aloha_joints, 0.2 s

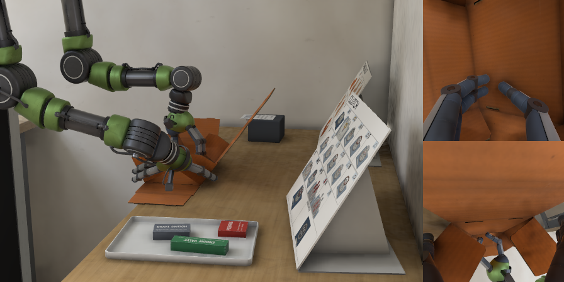R joints -1 0 76 60 -54 160, 468 -38 900, -20 74 -65, -97 -22 5, 126, tips 0 -102 127, 12 102 129, -12 103 128. L joints -8 -1 93 6 -107 -7, 474 132 907, 40 -23 -89, -88 17 -44, 15, tips 0 17 146, 12 -16 146, -12 -16 146. Torso joints 795. Base. Camera 905 -1536 1367, -21 95 -23, 98 22 -1
[-0.135, -0.025, 1.630, 0.105, -1.862, -0.117, 0.12, 0.000, 0.017, 0.146, 0.012, -0.016, 0.146, -0.012, -0.016, 0.146, -0.011, 0.005, 1.335, 1.050, -0.943, 2.794, 1.00, 0.000, -0.102, 0.127, 0.012, 0.102, 0.129, -0.012, 0.103, 0.128, 0.795, 0.000, 0.000, 0.000]

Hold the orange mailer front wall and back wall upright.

[-0.132, -0.025, 1.598, 0.110, -1.829, -0.123, 0.30, 0.000, 0.038, 0.150, 0.012, -0.016, 0.147, -0.012, -0.016, 0.146, -0.025, -0.067, 1.402, 1.115, -0.888, 2.733, 1.00, 0.000, -0.103, 0.126, 0.012, 0.103, 0.128, -0.012, 0.102, 0.128, 0.794, 0.000, 0.000, 0.000]
